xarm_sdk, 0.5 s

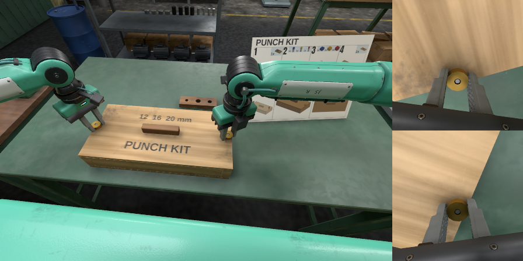R 448 -62 892, -1 0 -100, 48 -87 -1, 28. L 446 372 892, 0 0 -100, -88 47 0, 27. Base. Head 6 53. Camera 129 8 1323, 60 6 -80, 10 -100 0
right.set_servo_cartesian([448.2, -62.1, 891.9, -179.6, 0.4, 29.0])
right.set_gripper_position(215)
left.set_servo_cartesian([445.6, 371.5, 892.1, 179.8, -0.3, -118.2])
left.set_gripper_position(209)
base.move(0.0, 0.0, 0.0)
head.move(5.7, 52.6)

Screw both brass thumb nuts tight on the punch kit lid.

right.set_servo_cartesian([448.2, -61.3, 892.2, -179.6, 0.4, 28.4])
right.set_gripper_position(406)
left.set_servo_cartesian([445.5, 372.3, 892.0, 179.8, -0.2, -118.2])
left.set_gripper_position(387)
base.move(0.1, 0.2, 0.0)
head.move(5.6, 52.6)
